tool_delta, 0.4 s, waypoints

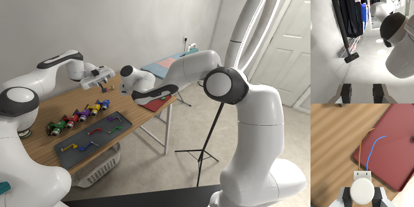R -122 520 741, 7 87 50, 100 -9 1, 24. L -304 374 653, 62 -2 -79, 78 -15 61, 27. Camera 646, 0 63 78, 100 0 0

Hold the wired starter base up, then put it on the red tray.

R515524555476511539476 L500500500
